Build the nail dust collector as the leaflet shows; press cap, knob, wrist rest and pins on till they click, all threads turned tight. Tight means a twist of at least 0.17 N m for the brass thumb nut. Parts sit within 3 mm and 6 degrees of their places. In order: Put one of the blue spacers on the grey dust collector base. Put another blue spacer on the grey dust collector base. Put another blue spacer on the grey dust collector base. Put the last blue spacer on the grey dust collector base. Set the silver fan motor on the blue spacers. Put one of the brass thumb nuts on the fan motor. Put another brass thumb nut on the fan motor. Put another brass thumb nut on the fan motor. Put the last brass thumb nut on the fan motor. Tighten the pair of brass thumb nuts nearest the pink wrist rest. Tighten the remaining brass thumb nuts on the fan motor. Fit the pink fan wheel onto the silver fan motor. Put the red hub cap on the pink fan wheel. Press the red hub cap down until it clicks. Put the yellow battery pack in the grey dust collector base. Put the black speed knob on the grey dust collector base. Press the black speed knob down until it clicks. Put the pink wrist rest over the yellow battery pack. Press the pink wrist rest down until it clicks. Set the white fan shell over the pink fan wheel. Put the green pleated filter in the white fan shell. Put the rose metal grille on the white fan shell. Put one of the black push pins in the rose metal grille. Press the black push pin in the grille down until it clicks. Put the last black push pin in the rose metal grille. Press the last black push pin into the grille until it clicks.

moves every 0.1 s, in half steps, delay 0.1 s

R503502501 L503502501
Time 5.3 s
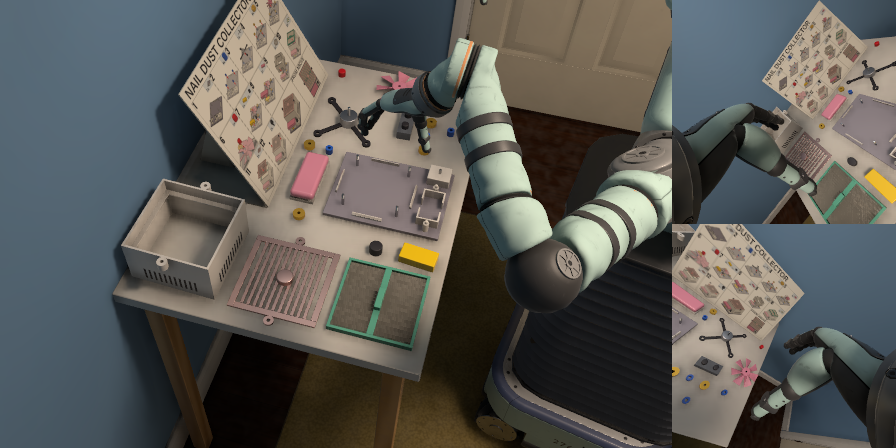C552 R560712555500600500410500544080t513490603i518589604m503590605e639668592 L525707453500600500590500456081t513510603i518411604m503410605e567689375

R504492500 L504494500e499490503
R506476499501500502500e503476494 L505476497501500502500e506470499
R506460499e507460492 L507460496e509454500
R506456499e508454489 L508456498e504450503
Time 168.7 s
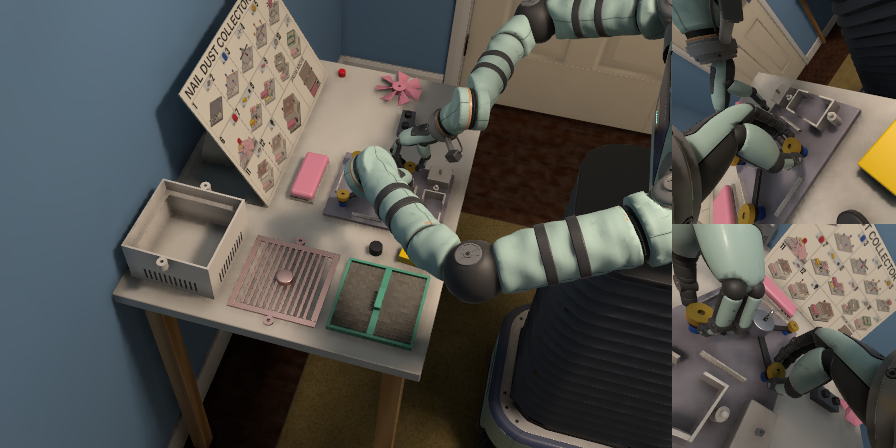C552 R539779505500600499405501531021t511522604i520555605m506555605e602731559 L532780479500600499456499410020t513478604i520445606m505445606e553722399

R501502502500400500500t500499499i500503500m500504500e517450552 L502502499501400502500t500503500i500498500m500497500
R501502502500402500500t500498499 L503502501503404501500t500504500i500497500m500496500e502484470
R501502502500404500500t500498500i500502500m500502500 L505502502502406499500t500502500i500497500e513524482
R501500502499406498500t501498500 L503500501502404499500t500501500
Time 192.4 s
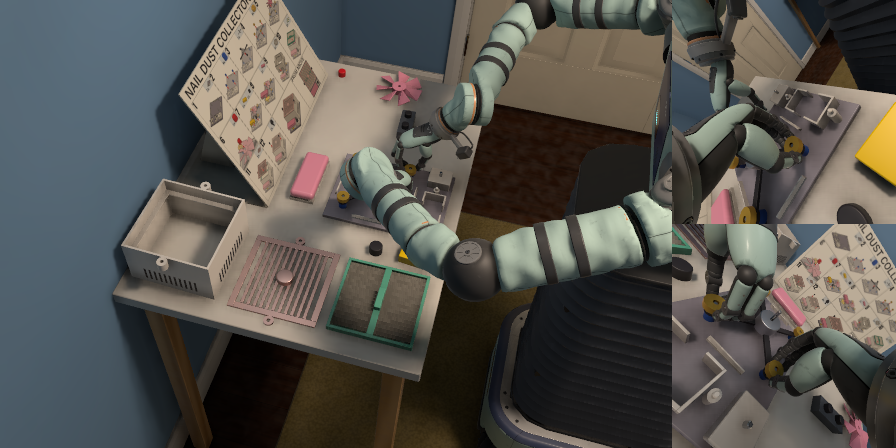C552 R540780505499600499402499519015t510524605i522553606m505551604e603726563 L531780478500600500445500417016t514478605i519446606m506452605e553722400

Rt501499499i500502499m500502499 Lt500501500i499498500m500497500
Rt501498500i500502500m500503500 Lt500501500i499497500m500497500
Rt502494499i500508499m500509500 Lt499505500i500493500m500489500
Rt503492500i499508500m500510501 Lt498506499i501494500m500487500
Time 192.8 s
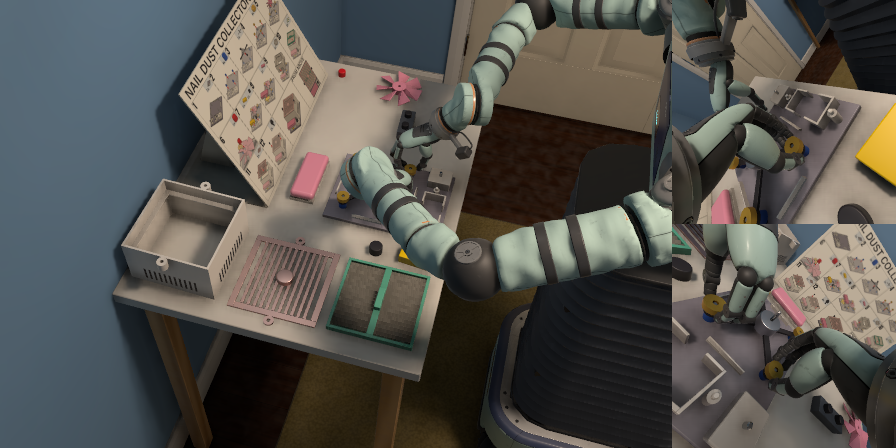C552 R539780505499600500402499519020t509522604i522555605m505553604e603726563 L531780478500600500444500417021t515480605i518444606m505449605e553722400

R503502501t503495500i498506500m500507501 Lt498504499m500491500
Rt502498500i498502500 Lt499501499
Rt501501500 Lt499499500i501500499
hold
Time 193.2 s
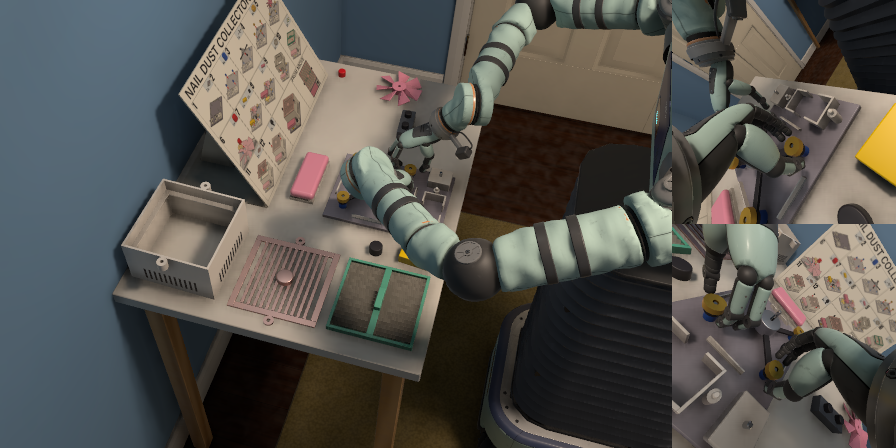C552 R540780505499600500402499519034t512516604i521562605m505562605e603726563 L531780478500600500444500417034t513485604i519438606m506438605e553722400

hold
hold
R500484500502500499500 L504484500
R500468500 L506468499
R502466499 L504466500
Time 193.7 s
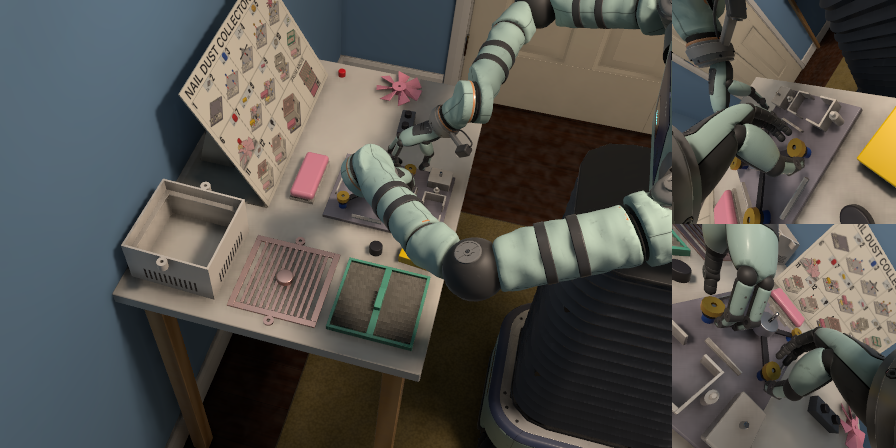C552 R539777505500600500402500519033t513516604i520562605m505562605e602725563 L532778478500600500444500417033t513484604i520438605m506438605e553721399

R502470499 L503472501
L502484499
R500496500
L502500499
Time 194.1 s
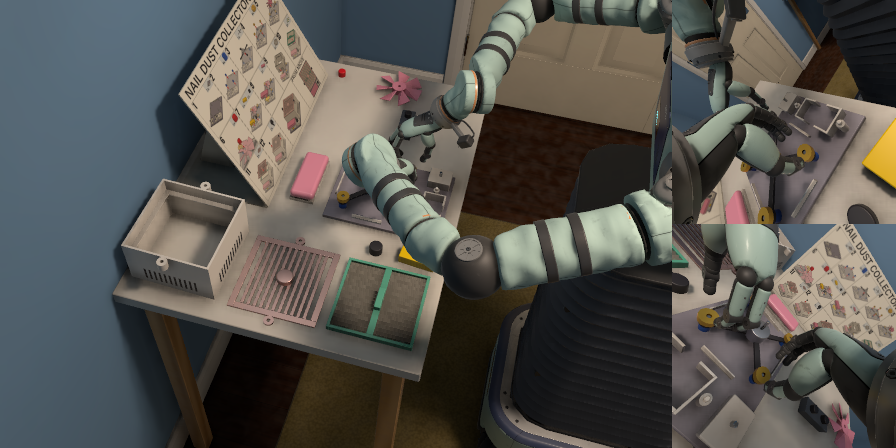C552 R539772505500600500402500519033t513517604i520562605m505562605e601722564 L532773478500600500444500417033t513484604i520438605m506438605e552718398

hold
B501500500
B509500501
R503502501 B521501502
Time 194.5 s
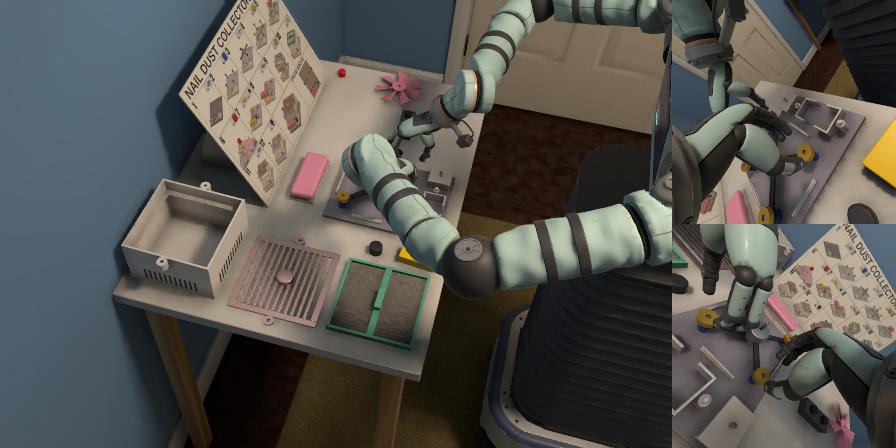C552 R539772505500600500402500519033t513517604i520562605m505562605e601722564 L532772478500600500444500417033t513484604i520438605m506438605e552718398

R496506502 B531502503
B531502503
B521501502
hold
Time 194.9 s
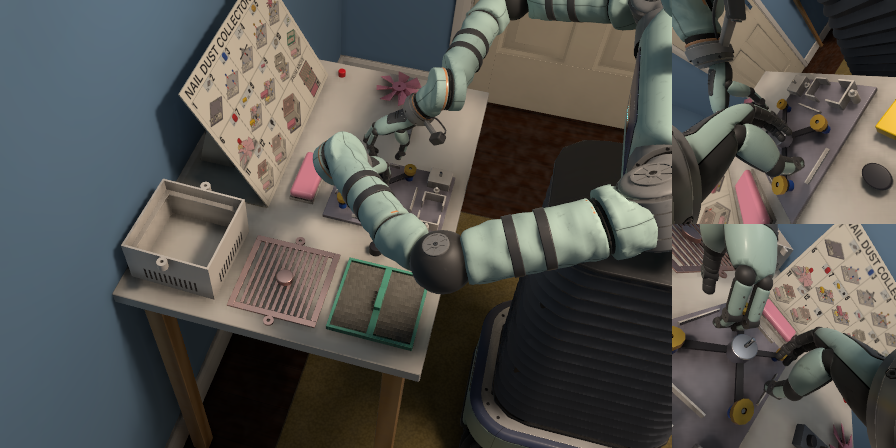C552 R525773507501600500402501518033t513517604i520562605m505562605e589722566 L518774480501600500445501416033t513484604i520438605m506438605e541718400

hold
hold
hold
hold
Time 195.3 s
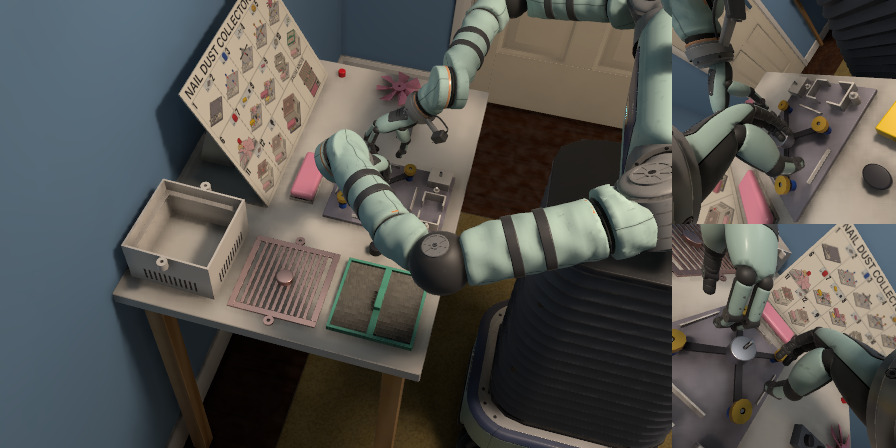C552 R527771506499600500402499518033t513517604i520562605m505562605e588722567 L520771480499600500445500416033t513484604i520438605m506438605e540718399

hold
hold
hold
hold
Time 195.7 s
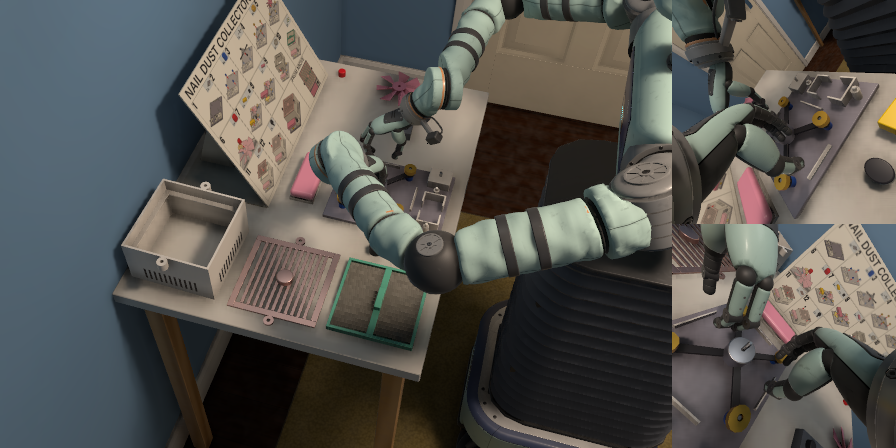C552 R526773507500600500402500518033t513517604i520562605m505562605e587722567 L518773480500600500445500416033t513484604i520438605m506438605e540718400

hold
Rt500499500i499501500m500499500
Rt500494501i499507501m500492496
Rt500485501i496517501m499479483
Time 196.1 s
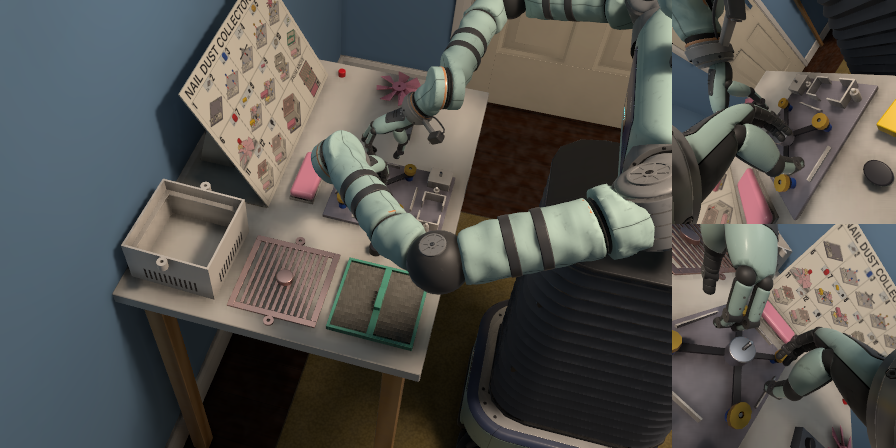C552 R526772507500600500402500518033t513516604i520562605m505562605e587722567 L519772480500600500445500416033t513484604i520438605m506438605e540718400

Rt500478500i495523499m500477469
Rt500478498i494520497m500483465
Rm501493477
Rm501498487
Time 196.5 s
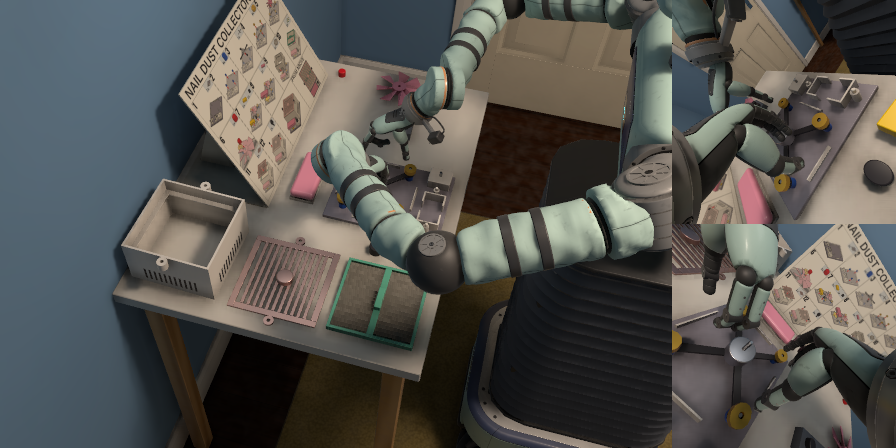C552 R526772507500600500402500518052t512496605i515584605m505538576e587722567 L519772480500600500445500416033t513484604i520438605m506438605e540718400

Rm500500494
Rm500500496
hold
hold
R506502519t500509501i499489502 L510496481500498500500
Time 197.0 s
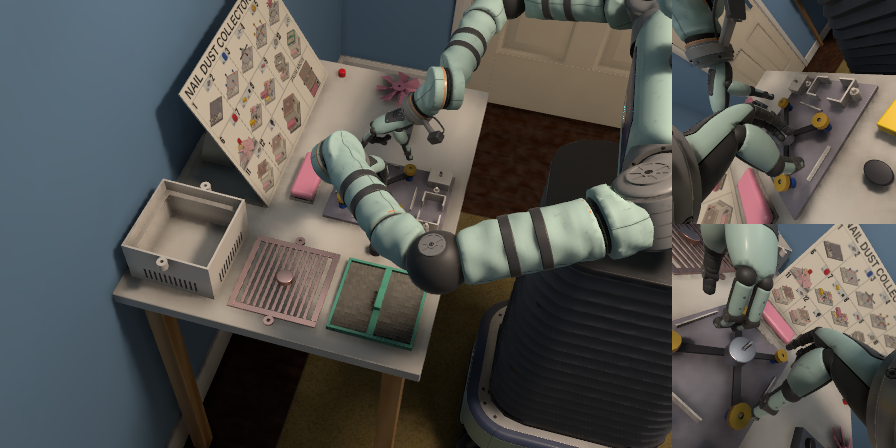C552 R526772507500600500402500518061t512489603i513589603m505537563e587722567 L519772480500600500445500416033t513484604i520438605m506438605e540718400

R509502545t500514501i499484502 L519492456500494500500
R515504574t500515501i500483501 L529488427500490500500
R519504599t500512500i500487500 L538484402500486500500
R522504611t500513500i500489500 L544480392500486500500
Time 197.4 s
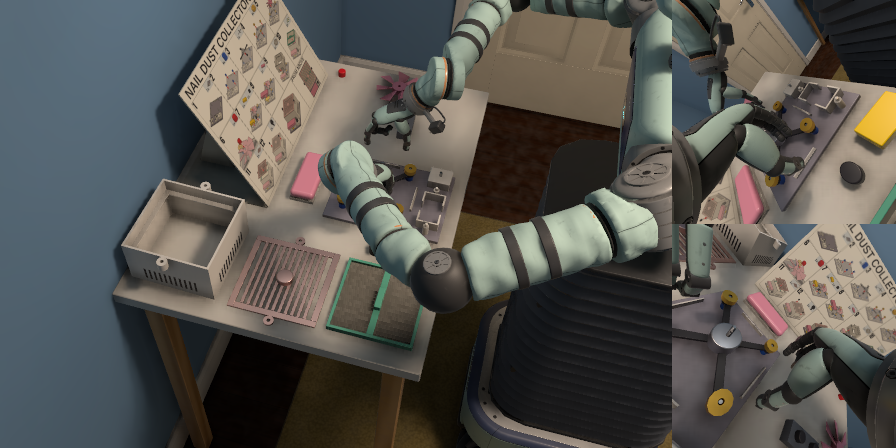C552 R528773516500600500402500518041t513501604i512575605m505536562e593721573 L522771471500600500449500414033t513484604i520438605m506438605e542717389

R521506614t500506500i500496500 L545480389499486498500
R520506612t501514499i501487499m500500498e564462552 L543484395499486498500
R518506613500500500500t500502500i500498500m501500500e563458545 L539492404499486498500
R519506615t500502500m500500501 L525502429499490498500
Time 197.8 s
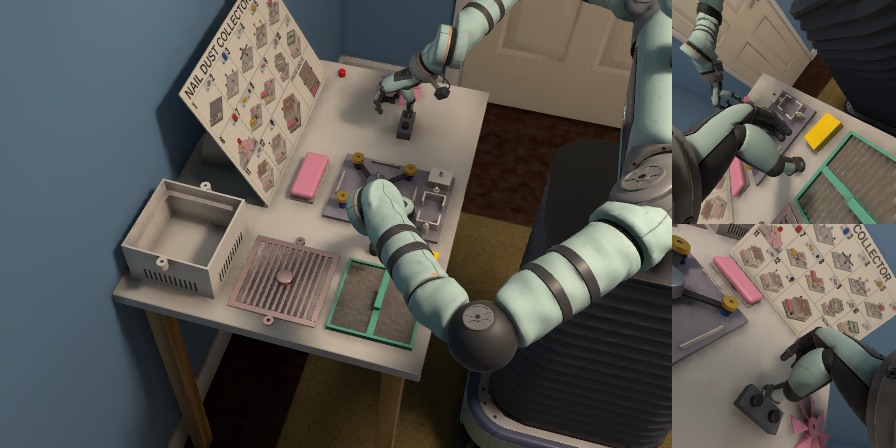C552 R532773541500600500402500518025t513513604i513564605m505536562e608714587 L531766447499600500459500409033t513484604i520438605m506438605e552710363

R521506614m500500501 L516510457499494498500
R518510609 L508510482
R517514598
R512516568
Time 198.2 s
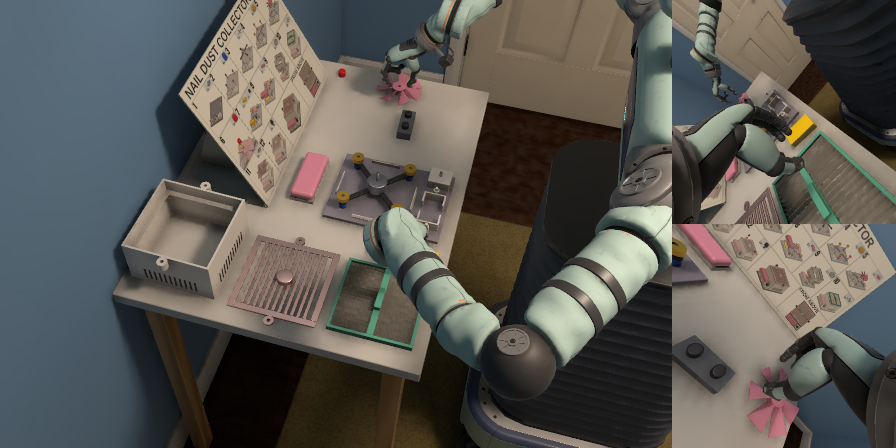C552 R535774563500600500402500518022t513515604i513563605m505536562e622707594 L535767437499600500464500407033t513484604i520438605m506438605e559707355

R509518538
R504512516
R502504504
hold
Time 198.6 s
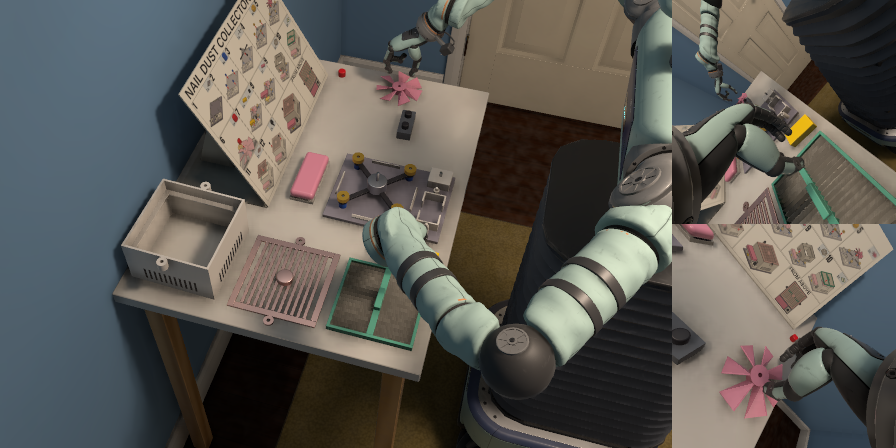C552 R537778576500600500402500518023t513515604i513564605m505536562e625706595 L535767437500600500464500407033t513484604i520438605m506438605e559707355

hold
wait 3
R504526498
R504548498t500501500i500499500
R502546499 L502502499
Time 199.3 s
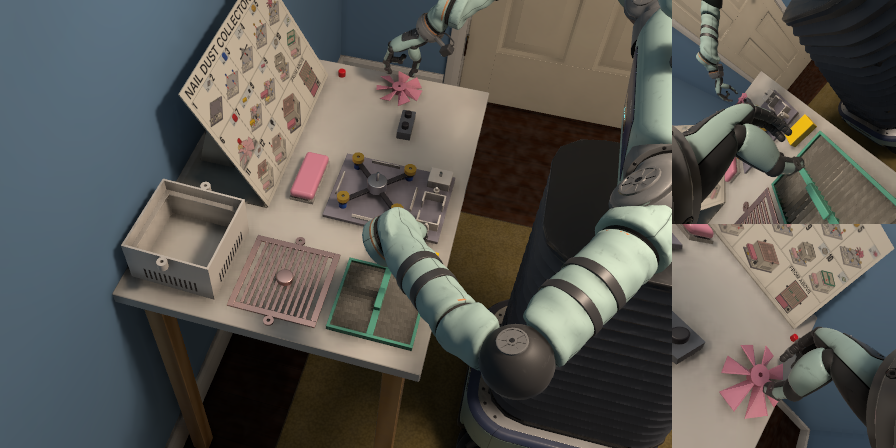C552 R537778576500600500402500518023t513515604i513564605m505536562e625708595 L535767437500600500464500407033t513484604i520438605m506438605e559707355

R502534499500500500500
R502520499t500501500
hold
hold
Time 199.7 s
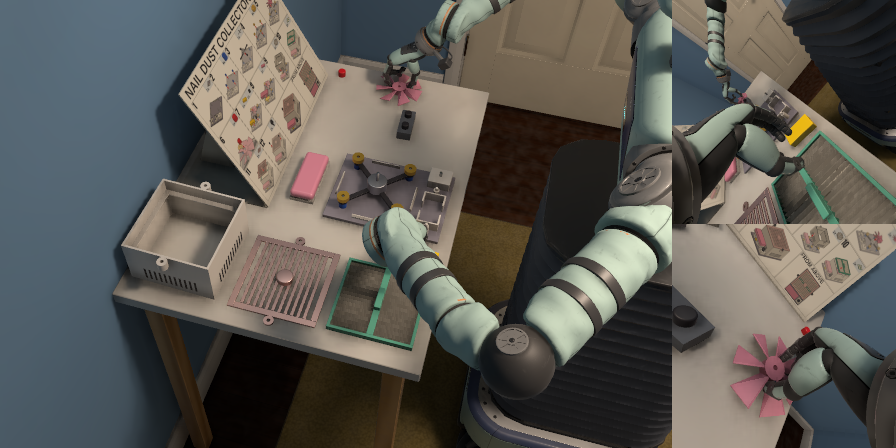C552 R538787576500600500402500518022t513515604i513563605m505536562e624712594 L535767437500600500464500407033t513484604i520438605m506438605e559707355

Rt500503500i500497500
Rt500505500i500495500
hold
Rt500505500i500494500
Rt500505500i500494500
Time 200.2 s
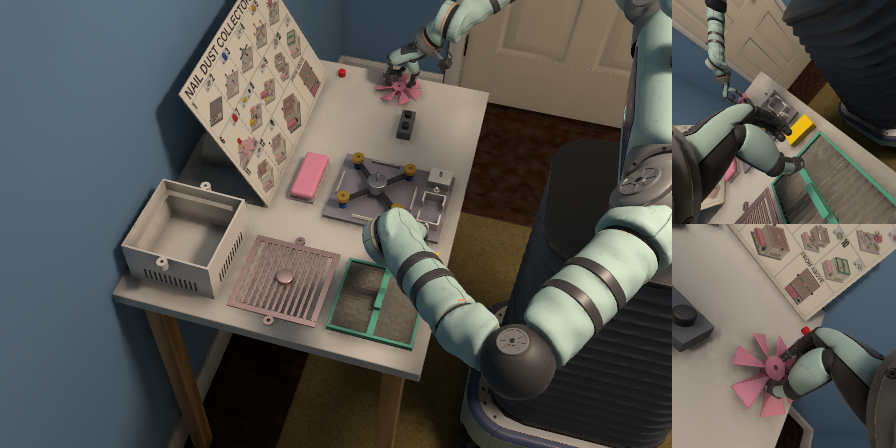C552 R538787576500600500402500518019t513517605i513561606m505536562e624712594 L535767437500600500464500407033t513484604i520438605m506438605e559707355

R502502499t500506500i500493500
Ri501492499
Rt500507499i501490499
Rt500508499i501495499
hold
Rt500508499
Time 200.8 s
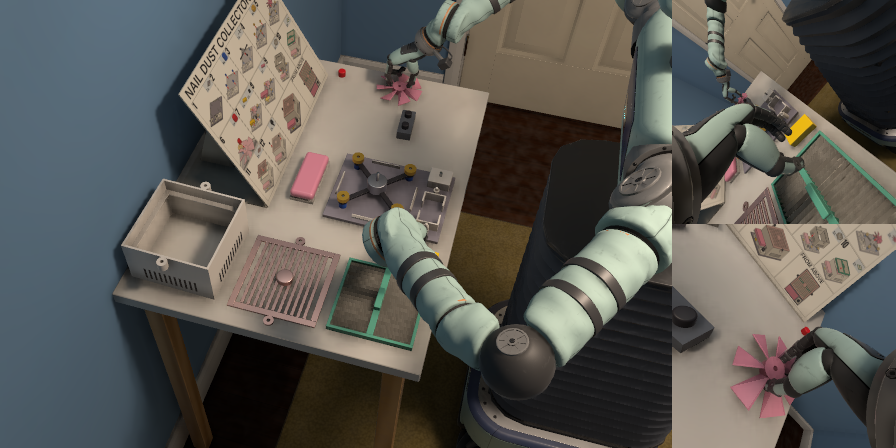C552 R538787576500600500402500518017t513518605i512559606m505536562e624712594 L535767437500600500464500407033t513484604i520438605m506438605e559707355

Rt500508499
Rt500508499
hold
Rt500506499i500494499
Rt500511497i501488497m500500499
Rt501516496i502483496m500500497
Rt501518495i502482495
Rm500500497
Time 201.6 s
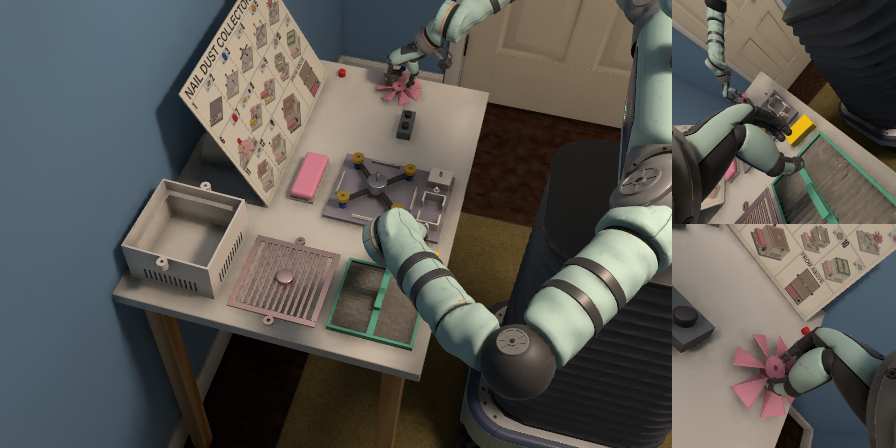C552 R538787576500600500402500518015t513520605i512559606m505536562e624712594 L535767437500600500464500407033t513484604i520438605m506438605e559707355

Rm500500497
hold
hold
R502486499i503483495m500500497
R502468495
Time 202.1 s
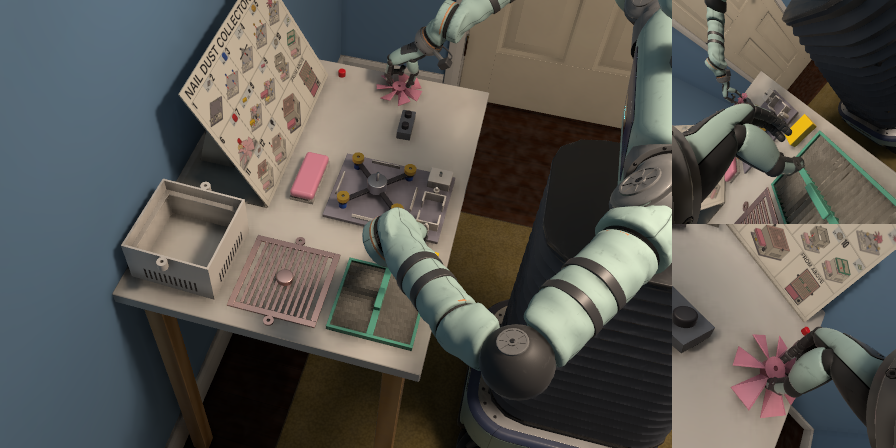C552 R538787576500600500402501518014t513521605i512558606m505537557e624712594 L535767437500600500464500407033t513484604i520438605m506438605e559707355

R496450472500494500500t501514496i502486496
R491442446499490498500t500510498i501490498m500500498e482468501
R487456425499488498500t500509498i501491498m500501499e469480494
R485474413499488498500t501510498i502490498
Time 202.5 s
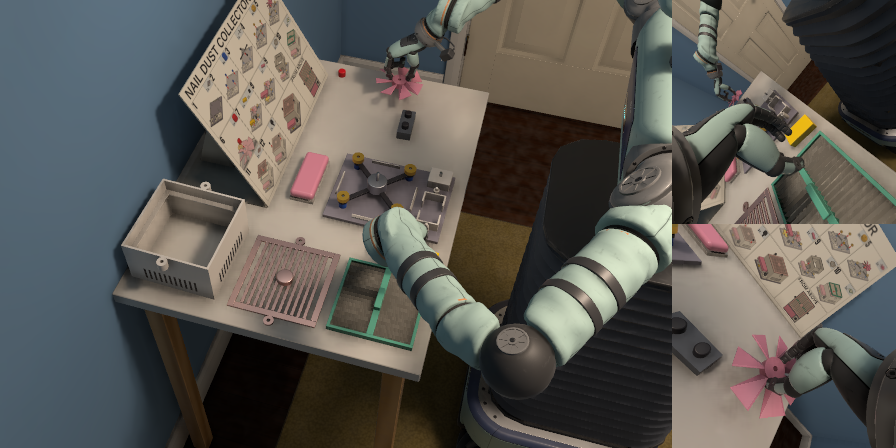C552 R536776568501600500401501513014t513520605i512557606m505537554e623707594 L535767437500600500464500407033t513484604i520438605m506438605e559707355

R483482407501486497500i502490498
R482484405500486500500t501511497i502489497
R482484405499486498500t501513497i502488497m500500499
R483484407499486498500t500511497i501489497
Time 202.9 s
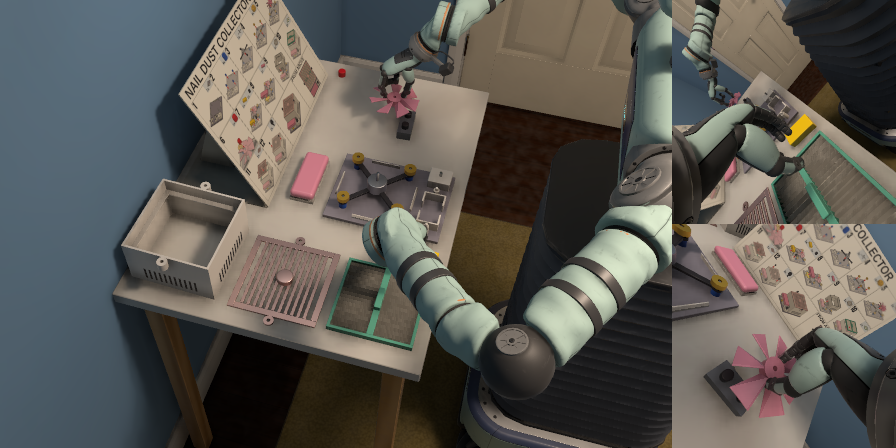C552 R532772547502600500400502503014t513520605i513557606m505537554e614709591 L535767437500600500464500407033t513484604i520438605m506438605e559707355

R483484407500486500500t501510498i501491498
R484484404499486498500t500509498m500500501
R485486406499486498500t501510498
R483486407499486498500i501492498e439498456
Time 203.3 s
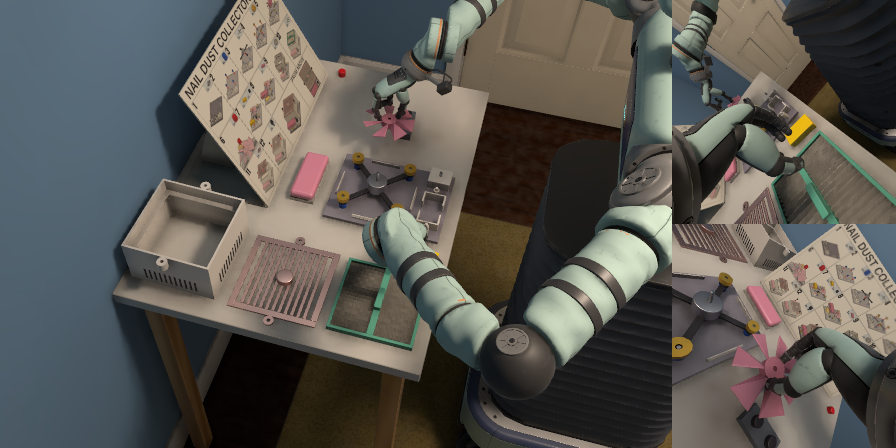C552 R528768526504600500400504492015t513520605i513557606m505537553e602712584 L535767437500600500464500407033t513484604i520438605m506438605e559707355

R483484407499486498500t501511498i501490498
R484486408500486500500t501509498i501492498
R485496413500486500500t500509498
R487508421499488498500i501491498
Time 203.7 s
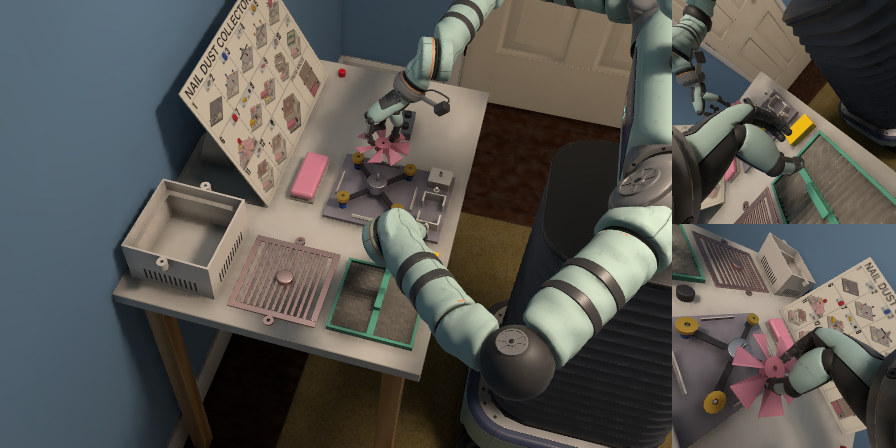C552 R524765506505600501402505482015t513520605i513558606m505537554e589712573 L535767437500600500464500407033t513484604i520438605m506438605e559707355

R492518447497492499500t500510498
R498524476498494501500t500511498i501489498
R502516495t500510498i501491498m500500499
Rt500509498m500500499
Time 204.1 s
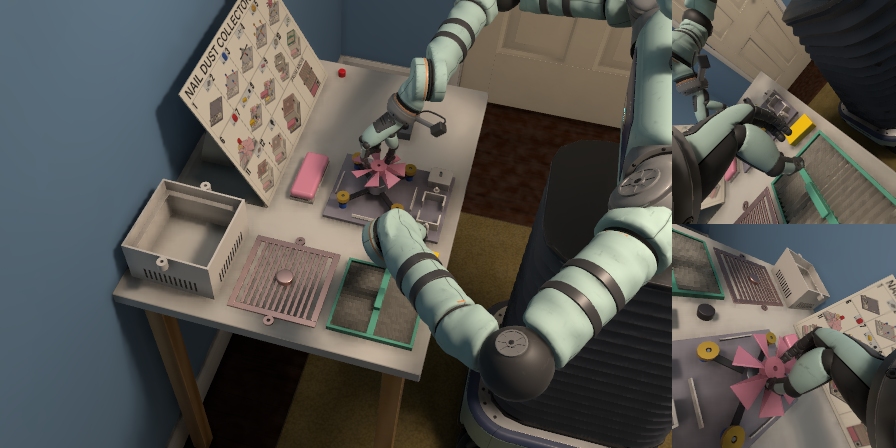C552 R522769496506600501403506476014t513520605i512558606m505537554e583715564 L535767437500600500464500407033t513484604i520438605m506438605e559707355

Rm500500501
Rm500500501
hold
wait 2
R502502504
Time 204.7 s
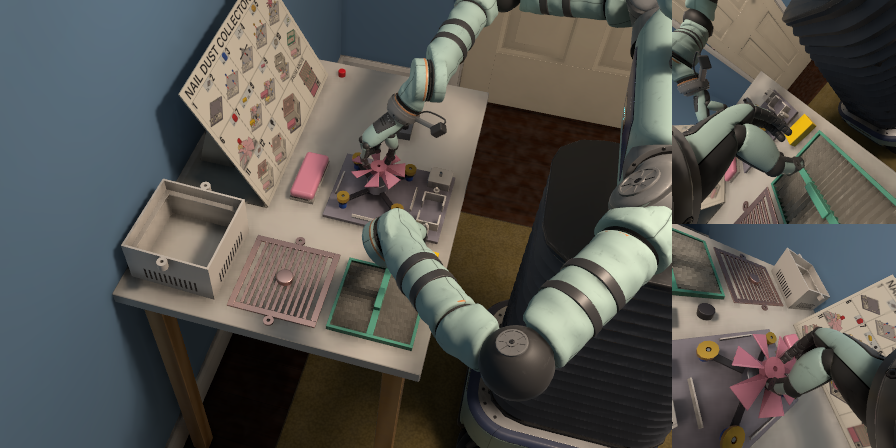C552 R522769496505600501403505476015t513520605i512557606m505537554e583716564 L535767437500600500464500407033t513484604i520438605m506438605e559707355

hold
hold
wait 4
R502500499502500499500
R502502495507500496500
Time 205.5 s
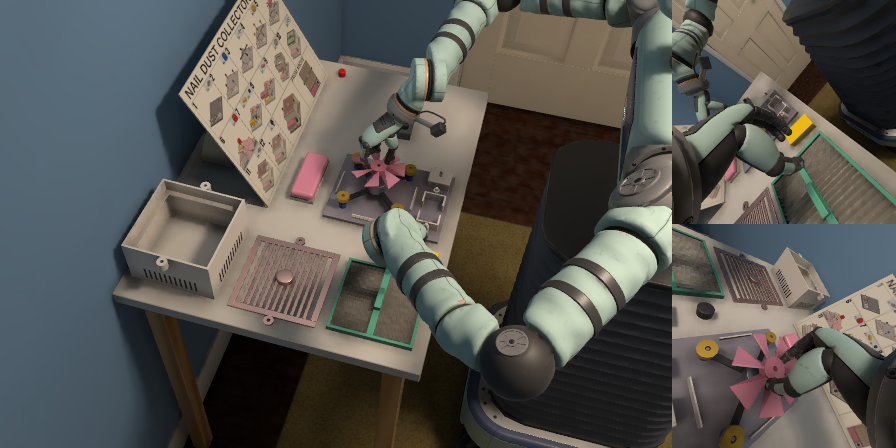C552 R522769496505600501403505476015t513520605i512557606m505537554e583716564 L535767437500600500464500407033t513484604i520438605m506438605e559707355

R500504496507500496500
R501508497
R503512501
R504514503
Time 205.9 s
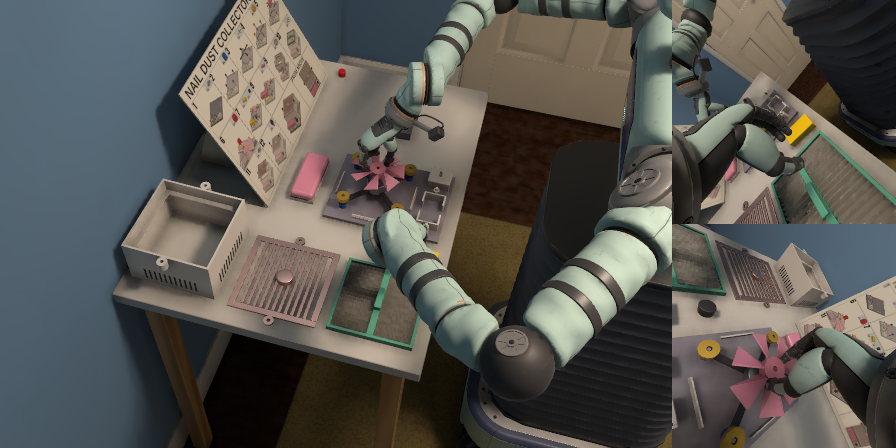C552 R522770495507600504403508476015t513520605i512557606m505537554e581715562 L535767437500600500464500407033t513484604i520438605m506438605e559707355

R503514501
R503512501
R503512501
R503512501
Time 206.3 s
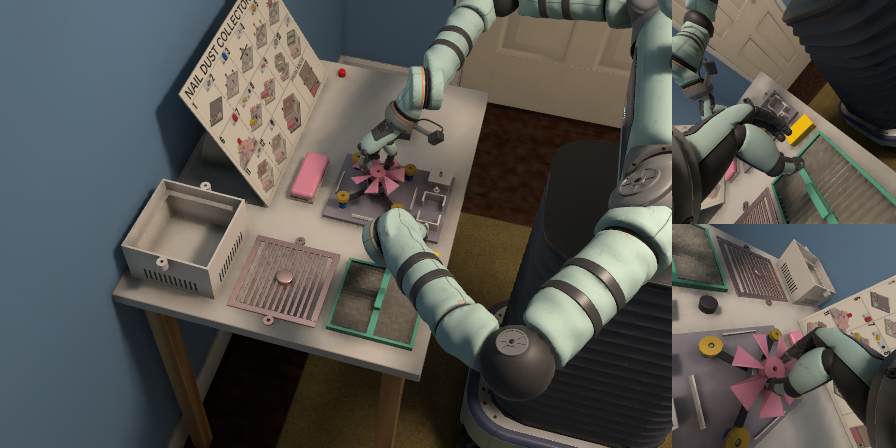C552 R522772496507600504403508476015t513520605i512557606m505537554e582717562 L535767437500600500464500407033t513484604i520438605m506438605e559707355

R503512501
R501512502
R501512502
R503508501
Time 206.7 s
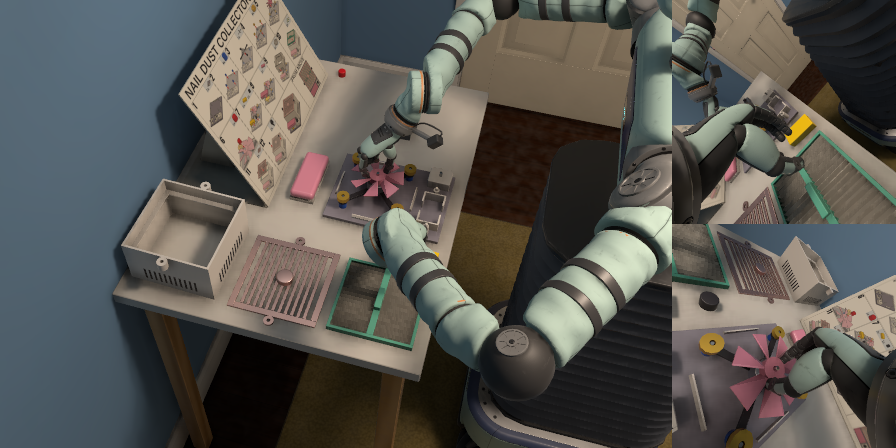C552 R522775496507600504403508476015t513520605i512557606m505537554e582718561 L535767437500600500464500407033t513484604i520438605m506438605e559707355

hold
hold
Rt501505499i501496499
R503500501t501500500i500499500
R503500501500496500500t500499500i500501500
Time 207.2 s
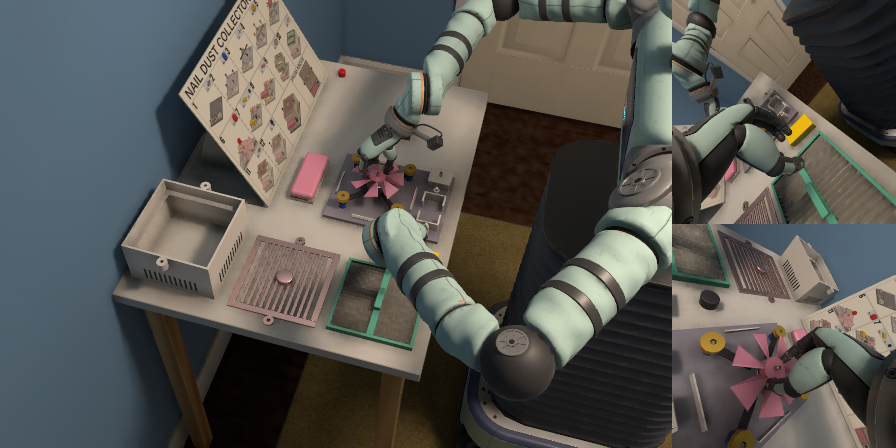C552 R522775496507600504403508476015t513520605i512558606m505537554e582719561 L535767437500600500464500407033t513484604i520438605m506438605e559707355

R503500501500490500500t500498500i500502500
R503498501500484500500t500498500i500502500
R503496501500476500500t500497500i500503500
R502492499500470500500t500494500i500507500m500499503
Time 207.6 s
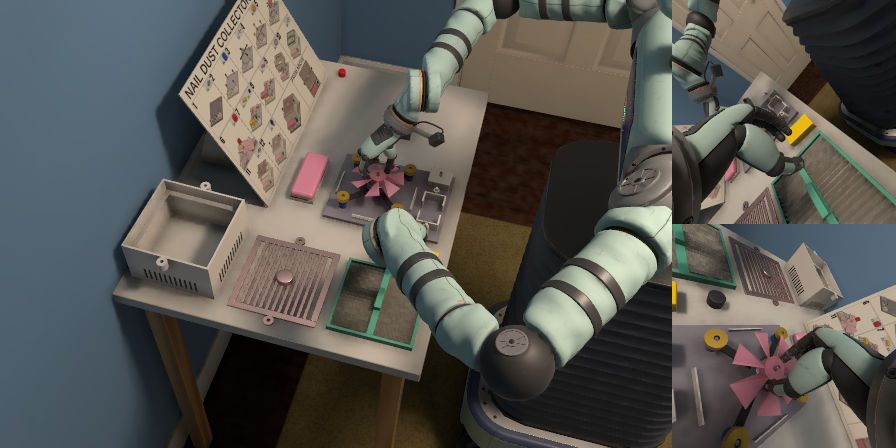C552 R522775496507600505406509467018t512518605i512559606m505537554e582718562 L535767437500600500464500407033t513484604i520438605m506438605e559707355

R501488502498466501500t500496500m500500505
R501478502498472501500t500498499m500500505
R503472501500480500500t500501500i501500500m500500505
R503480501500488500500i500498500
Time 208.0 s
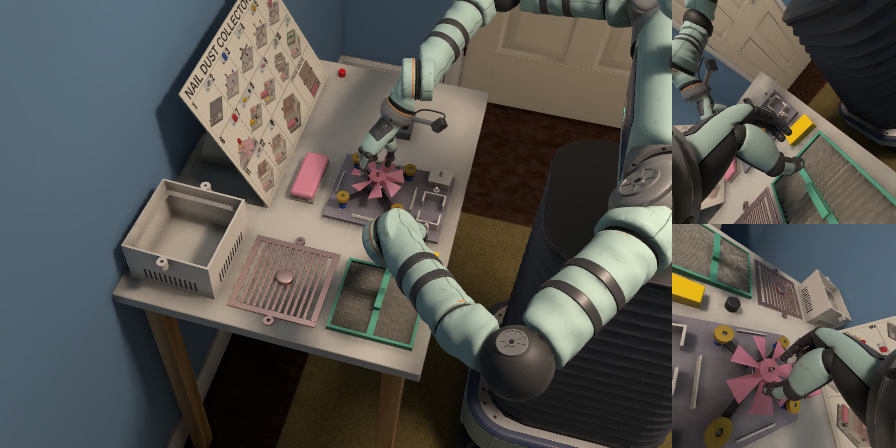C552 R522771495506600506416508447025t512514605i512566606m505537559e583716564 L535767437500600500464500407033t513484604i520438605m506438605e559707355

Rt500501500
Rm500500501
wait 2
Rt500497500i501504500m500500504
Rt500489501i503512501m499504519
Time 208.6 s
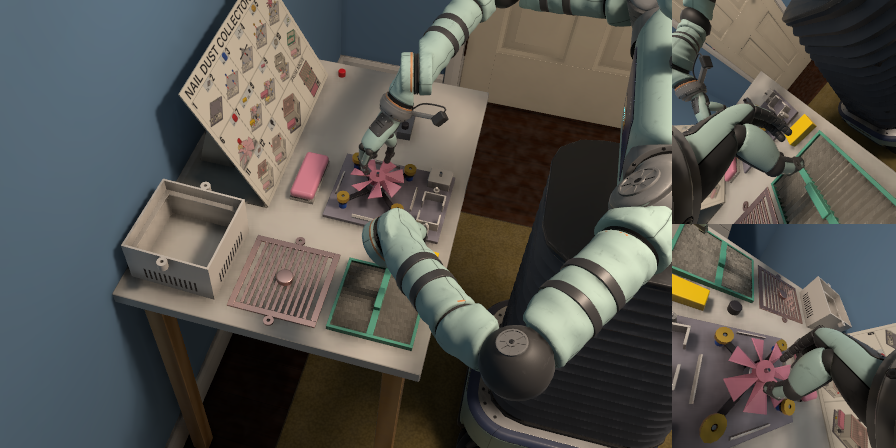C552 R522769495506600506418508444022t513515605i512564606m505537562e583714565 L535767437500600500464500407033t513484604i520438605m506438605e559707355

Rt500481500i504520500m499519536
Rt500478499i505521498m499546538
Rt500483498i505514498m499543526
Ri504506498m502534508
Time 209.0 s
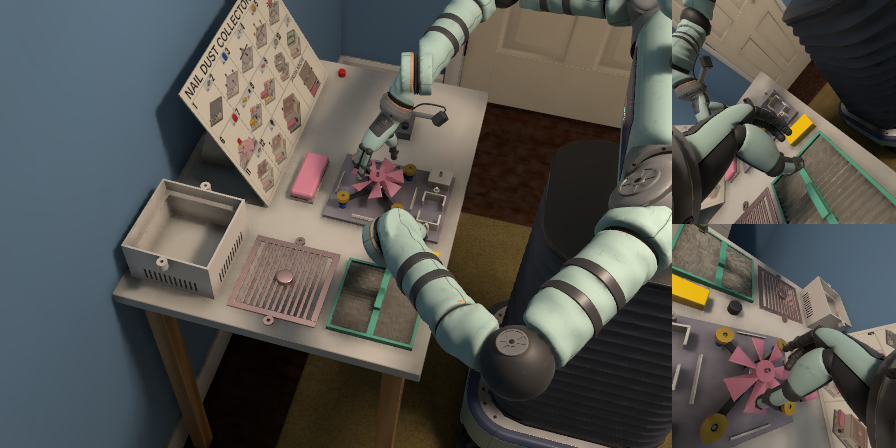C552 R522769495506600506417508444066t512495605i517585605m504563603e583714565 L535767437500600500464500407033t513484604i520438605m506438605e559707355

Rm501518500
hold
hold
hold
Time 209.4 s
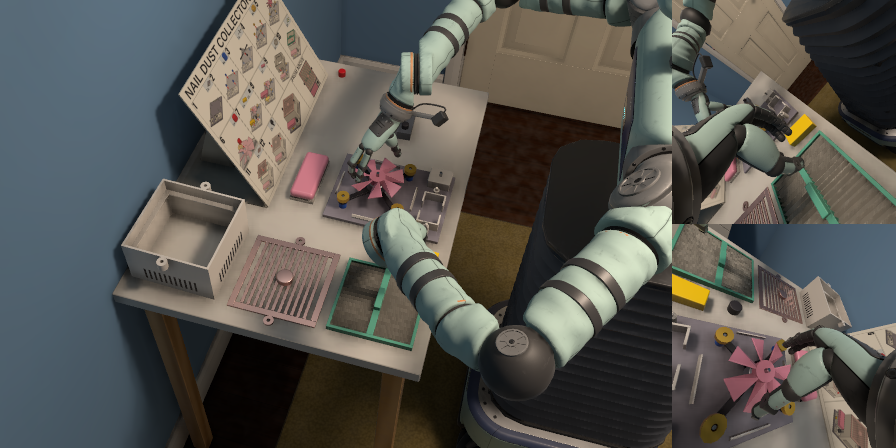C552 R522769495506600506417508444080t512490603i520589604m505589605e583714565 L535767437500600500464500407033t513484604i520438605m506438605e559707355

hold
R500496516501508502500t500507501i500493501m500497500 L502502495
R495490537501516502500t500513501i500487501m500491500 L501502490
R490496569499524503500t500515501i500485501m500488500 L502500495
R485506599499532503500t500513500i500487500m500488500e532486542 L502500499500500500500
